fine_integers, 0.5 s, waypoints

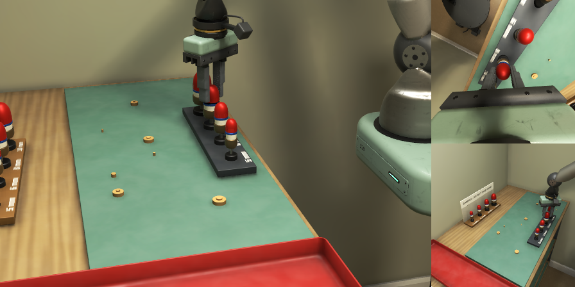R 440 -102 962, 0 0 -100, 82 58 0, 31. Camera 738 1160 1435, -22 -89 -41, -97 24 -1
44020,-10204,96176,14439,27874,-27,3072

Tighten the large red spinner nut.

44024,-10201,96186,27324,15518,-19,83
